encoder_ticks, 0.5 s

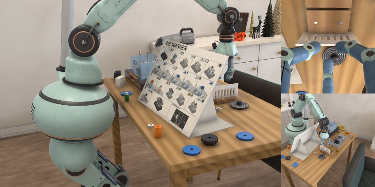R joints 13 34 87 3 51 15, 527 -127 115, 0 0 -100, 87 -49 0, 27, tips 0 -22 147, 18 11 147, -18 11 147. Torso joints 259. Base. Camera -190 -1205 496, 28 90 -34, 95 -31 -4
2199,2432,3039,2077,2626,2216,27,0,-22,147,18,11,147,-18,11,147,259,0,0,2048

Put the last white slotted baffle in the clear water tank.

2197,2461,3045,2078,2588,2216,30,0,-23,147,19,12,147,-20,12,147,259,0,0,2048
